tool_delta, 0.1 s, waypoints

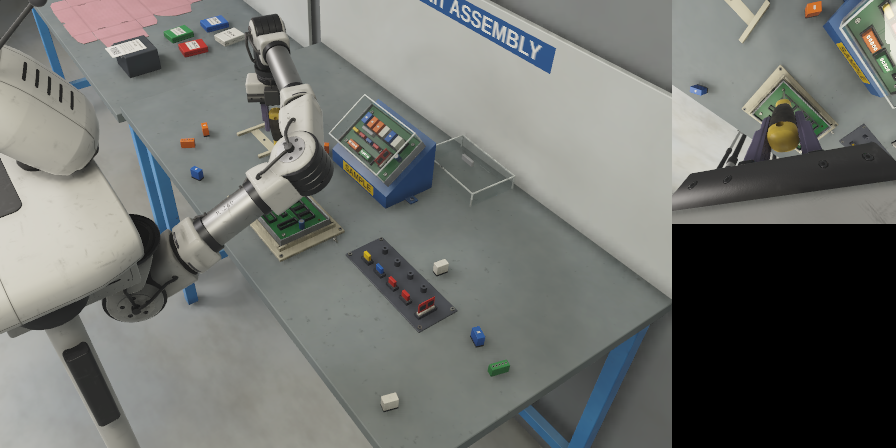R -144 851 1255, 2 100 -1, 100 -2 1, 31. Base. Camera 1044, -1 68 74, 100 1 0

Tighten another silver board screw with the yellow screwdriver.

R502498504500499562490 B500500500
